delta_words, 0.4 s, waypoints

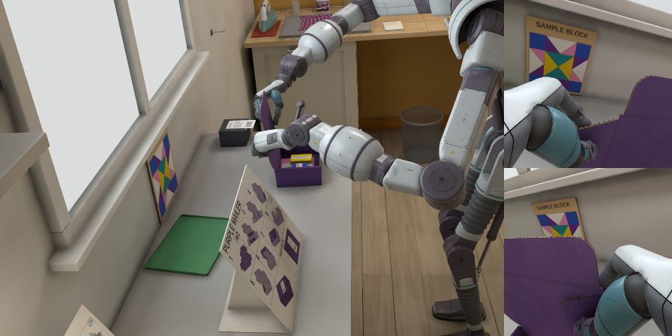R -43 948 2066, 1 73 -68, -100 -1 -2, 3, tips 23 36 153, 29 61 154, 7 58 152. L -52 945 1835, -4 71 71, 100 2 4, 0, tips 22 -50 153, 29 -69 154, 5 -68 154. Base. Camera 1941, -6 48 87, 99 11 0

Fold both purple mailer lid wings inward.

R away 1 tipaway 0 close 3t499511497i500492497m500497498 L right 5 away 1 tipnear 1 ccw 9 tipright 3t501487495i500510496m500504498 B500500500
